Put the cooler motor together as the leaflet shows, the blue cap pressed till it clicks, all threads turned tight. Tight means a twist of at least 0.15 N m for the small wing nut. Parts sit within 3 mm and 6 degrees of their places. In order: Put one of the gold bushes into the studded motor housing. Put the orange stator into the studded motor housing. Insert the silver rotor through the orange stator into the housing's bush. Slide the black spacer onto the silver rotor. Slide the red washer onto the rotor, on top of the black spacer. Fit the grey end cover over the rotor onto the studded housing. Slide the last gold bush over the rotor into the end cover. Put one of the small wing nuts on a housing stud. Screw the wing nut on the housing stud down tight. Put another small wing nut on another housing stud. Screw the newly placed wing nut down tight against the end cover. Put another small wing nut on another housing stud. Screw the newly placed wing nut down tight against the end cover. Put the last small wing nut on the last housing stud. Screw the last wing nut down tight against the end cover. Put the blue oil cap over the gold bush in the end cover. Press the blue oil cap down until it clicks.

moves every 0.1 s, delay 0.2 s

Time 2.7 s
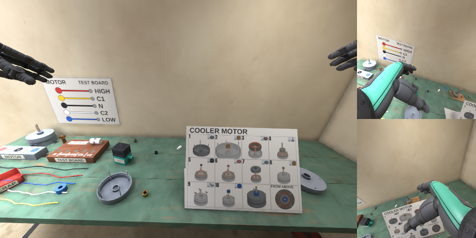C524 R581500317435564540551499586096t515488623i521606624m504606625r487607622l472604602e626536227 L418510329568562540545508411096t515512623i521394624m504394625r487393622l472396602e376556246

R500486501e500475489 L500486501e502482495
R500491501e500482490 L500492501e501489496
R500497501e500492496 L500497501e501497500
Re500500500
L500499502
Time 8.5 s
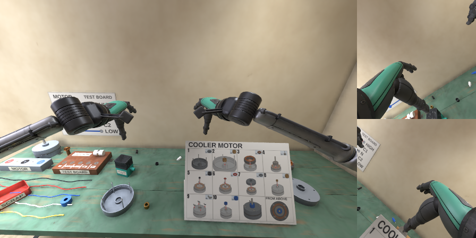C522 R522550368486582555479443579096t515488623i521606624m504606625r487607622l472604602e605552281 L452550362506582557493558419096t515512623i523394624m506394625r490459579l479461581e384553263

L500500500t500499500i500505501m500502500r500501496l501499497
L501505498498501501500t500493501i500510501m500507500r500500496
L503512496497502501500t500489501i501514501m500512500l500500499
L506523493494503501500t500485501i501512500m500512500
L509535490491504502500t500488500i500511500m500512500
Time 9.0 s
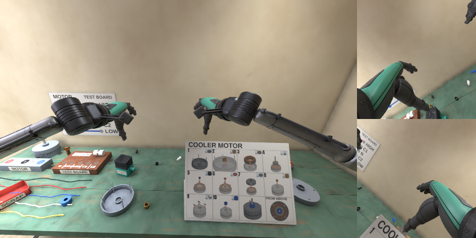C522 R522550368486582555479443579096t515488623i521606624m504606625r487607622l472604602e605552281 L452552362505583556491556418092t515508624i523403626m506399625r490460567l479461560e384553263

L510543487489505503500t500488500i500511500m500512500
L511546486488505503500t500487500i500512500m500512500e500506499
L512547485487506503500t500488500i500504500m500512500e501506500
L512547485487506503500t500496500i500505500m500505500e502508501
L512547486487506502500t500497500m500504500e504509503
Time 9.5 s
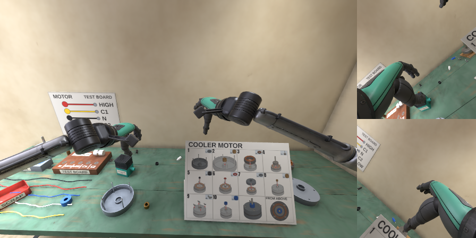C522 R522550368486582555479443579096t515488623i521606624m504606625r487607622l472604602e605551281 L457573355505592539482540410052t515487624i524422626m506419625r490460566l479461560e384556262

L512548486487506502500t500499500i500502500m500501500
L512548486487506503500t500493499i499504499m500505499r500500498l500500498
L511548486488505503500t500501500i500501500m500501500r500499500l501500500
L511546486488505503500t500501500i500499500
L510542487489505503500t500502500r500500501l500500501
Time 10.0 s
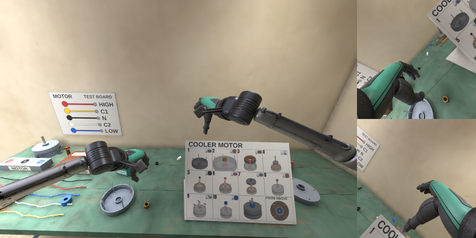C522 R522550368486582555479443579096t515488623i521606624m504606625r487607622l472604602e605551281 L464599347503599516470516406039t515480624i523426625m506426625r490460565l478461559e386561264

L509533490491504502500i500499500
L506521494494503501500e505503504
L503511497
hold
hold
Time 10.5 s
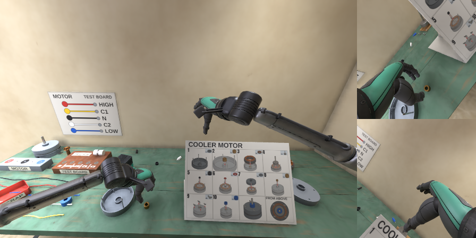C522 R522550368486582555479443579096t515488623i521606624m504606625r487607622l472604602e605552281 L468617341500600500463500407042t515482624i524425625m506425625r490460566l479461560e391567266

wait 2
L499504500
L499510500
L499518501
L499524502
L499525501
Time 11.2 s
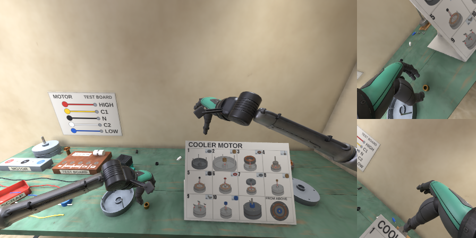C522 R522550368486582555479443579096t515488623i521606624m504606625r487607622l472604602e605552281 L468620341500600500463500407043t515482624i524425625m506425625r490460566l479461560e391568266

L500522500
L500517500
L500513500
L500509500
L500505500
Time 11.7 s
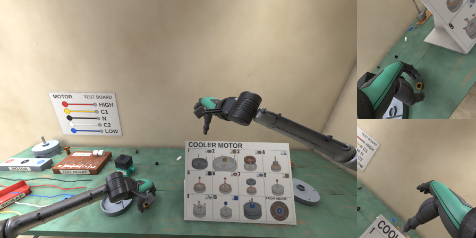C522 R522550368486582555479443579096t515488623i521606624m504606625r487607622l472604602e605552281 L468632342500600500463500407043t515482624i524425625m506425625r490460566l479461560e393573266

L500503500500499500500
hold
hold
L499498499
L499494498t500498500i500502500m501502500
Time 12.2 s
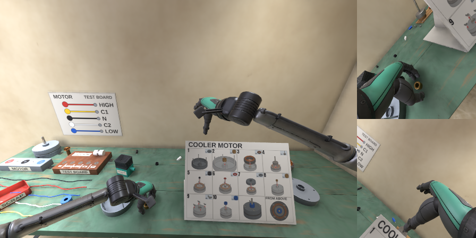C522 R522550368486582555479443579096t515488623i521606624m504606625r487607622l472604602e605552281 L468634342500600500464500407042t515482624i524426625m506426625r490460566l479461560e393574266

L500494499t500492500i500508500m500508500
Lt500489500i500512500m500512500
Lt500489500i500512500m500512500
Lt500490500i500510500m500510500
Lt500492500i500505500m500505500
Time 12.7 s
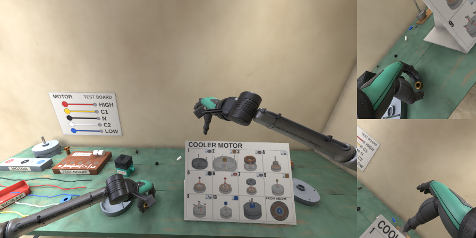C522 R522550368486582555479443579096t515488623i521606624m504606625r487607622l472604602e605552281 L468633341500600500464500407028t515475624i524432625m506433625r490460566l479461560e393573265

Lt500499499i500501499m500502499
L500500500t501492497i499503498m500505497r500500498l500500498
Lt501485494i499507497m499508495r500500497l501500497
Lt501483494i499507498m499508496r500500497
Lt500489497i499505499m500506498r500500497l501499497
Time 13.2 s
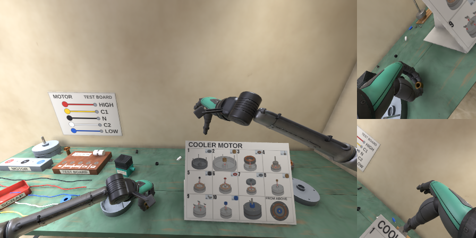C522 R522550368486582555479443579096t515488623i521606624m504606625r487607622l472604602e605552281 L468632342500600500464500407016t515470624i524440625m506439625r490460566l478461559e393573265

Lr500500497
Li499506498r500500497l500500498
Lm500507497r500500497l500500498
hold
Lr500499497l500499498
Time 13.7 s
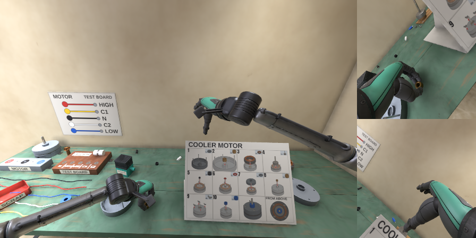C522 R522550368486582555479443579096t515488623i521606624m504606625r487607622l472604602e605552281 L468633342500600500464500407015t516469624i524441625m507439625r490460561l479460555e393573265

L500498500
L500496500
L500492500t500488497i499505499r499499499l500499499e498494502
L500489500
L499482500
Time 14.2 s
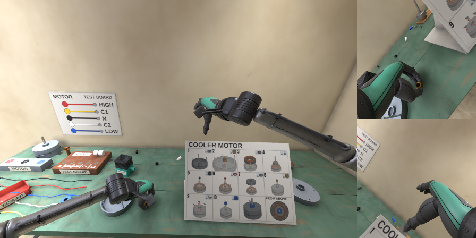C522 R522550368486582555479443579096t515488623i521606624m504606625r487607622l472604602e605552281 L468632342500600500464500407015t516469624i524441625m507439625r491459557l479459552e393573265

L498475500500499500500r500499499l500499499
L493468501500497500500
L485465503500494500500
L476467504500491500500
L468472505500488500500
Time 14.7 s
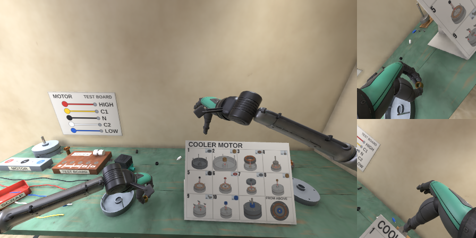C522 R522550368486582555479443579096t515488623i521606624m504606625r487607622l472604602e605551281 L466621342500600500466500406014t516469624i524441625m507439625r490458556l478458551e390568266

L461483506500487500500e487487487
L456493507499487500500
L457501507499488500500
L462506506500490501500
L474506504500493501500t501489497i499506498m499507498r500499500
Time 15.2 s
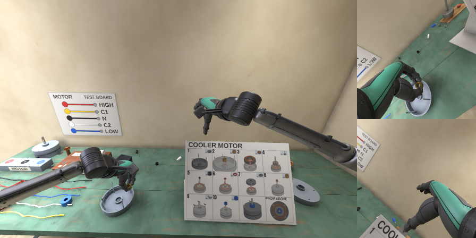C522 R522550368486582555479443579096t515488623i521606624m504606625r487607622l472604602e605552281 L448609345500600500486500401014t516469624i524441625m507439625r490458556l478458551e384562260

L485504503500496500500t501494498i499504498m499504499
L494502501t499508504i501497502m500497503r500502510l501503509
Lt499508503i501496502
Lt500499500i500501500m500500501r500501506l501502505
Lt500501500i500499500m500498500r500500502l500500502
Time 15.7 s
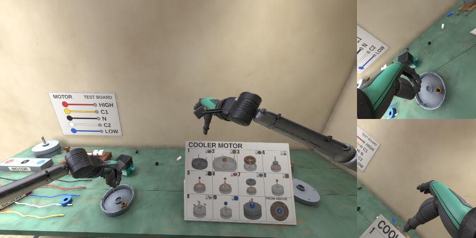C522 R522550368486582555479443579096t515488623i521606624m504606625r487607622l472604602e605552281 L436611347501600499498500400000t516459622i523446624m506447623r490458558l478459553e381562256

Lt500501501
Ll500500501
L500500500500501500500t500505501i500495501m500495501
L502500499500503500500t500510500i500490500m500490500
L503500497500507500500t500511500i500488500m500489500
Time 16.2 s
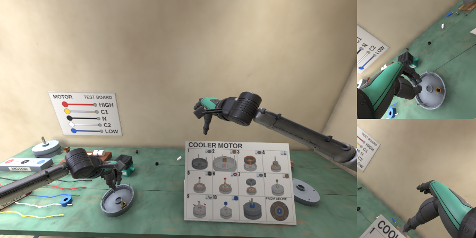C522 R522550368486582555479443579096t515488623i521606624m504606625r487607622l472604602e605552281 L436612347500600500498500400006t515464624i524443625m506443625r490460566l479461560e381562256

L507501495500514500500
L509502493500520500500t500504500
L511503492500523500500
L511504492500523499500
L510506494500520499500
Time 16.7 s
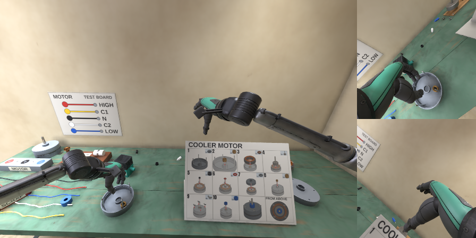C522 R522550368486582555479443579096t515488623i521606624m504606625r487607622l472604602e605552281 L439612345500600500478500402030t515475624i524430625m506431625r490460566l479461560e380561254

L507509495500516500500
L505514496500510500500
L502518498500505500500
L500519499
L500517500
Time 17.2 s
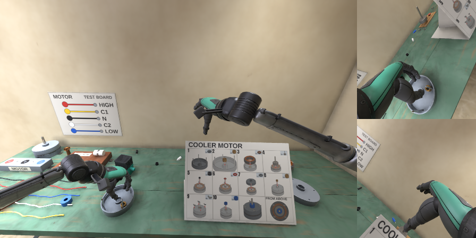C522 R522550368486582555479443579096t515488623i521606624m504606625r487607622l472604602e605552281 L443617342500600500447500415031t515476624i524430625m506430625r490460566l479461560e380563254

L500513499
L500508500
L500503500
hold
hold
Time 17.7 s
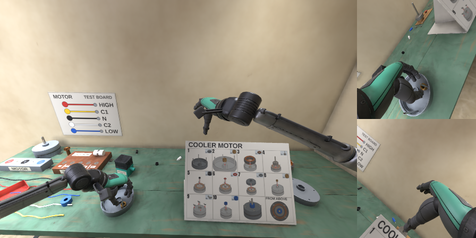C522 R522550368486582555479443579096t515488623i521606624m504606625r487607622l472604602e605552281 L443625342500600500446499416031t515476624i524430625m506430625r490460566l479461560e381565254

hold
L500501500
L500503500
L500506499500500499500
L501508499
L500509500
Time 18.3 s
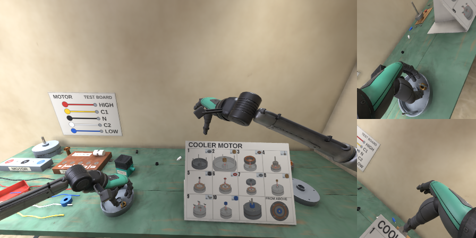C522 R522550368486582555479443579096t515488623i521606624m504606625r487607622l472604602e605552281 L443626342500600500446500416031t515476624i524430625m506430625r490460566l479461560e381566254

L500508500
L500508500
L500507500e500499501
L500505500
L500503500
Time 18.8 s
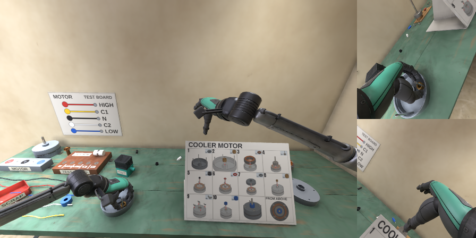C522 R522550368486582555479443579096t515488623i521606624m504606625r487607622l472604602e605552281 L443631342500600500446500416030t515476624i523431625m506430625r490460566l479461560e382567254

hold
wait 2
Lt500497500i501500500
L501500499t501493499i500502500m500503500r500500499l500500499
Lt501487497i500505499m500505498r500500497l500500497
Lt501484496i499508499m500508498l501500497
